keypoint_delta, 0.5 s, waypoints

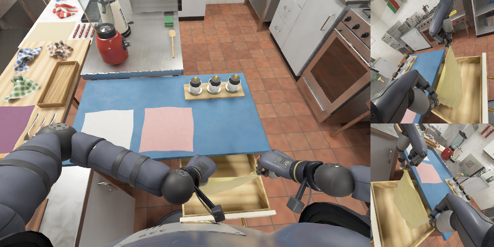R 256 596 174, 0 100 0, -64 0 77, 0, tips 9 44 123, 17 50 125, 6 45 63, -10 43 56, -22 41 51. L 63 596 157, 0 100 0, -65 0 -76, 0, tips 14 -32 124, 18 -45 124, 6 -45 63, -10 -43 56, -22 -41 51. Base. Head -5 58. Camera 1610, 0 85 53, 100 0 0

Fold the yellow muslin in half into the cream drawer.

R502512484499500499499500499t509526487i505472484m500500500r500500500l501500500 L501512485500499500500499500t504472489i505525485m500500500r500500500l500500500 B500500500
